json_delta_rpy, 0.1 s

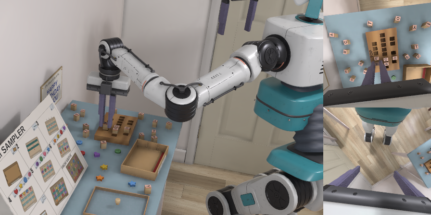R 372 20 294, 0 0 -100, 0 100 0, 128. L 323 588 45, 0 0 -100, -69 -72 0, 16. Base. Camera -838 1317 817, 69 -57 -45, -58 -80 12

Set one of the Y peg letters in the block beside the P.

{"left": {"position": {"x": -0.2, "y": -0.2, "z": -4.4}, "grip": 0.00}}
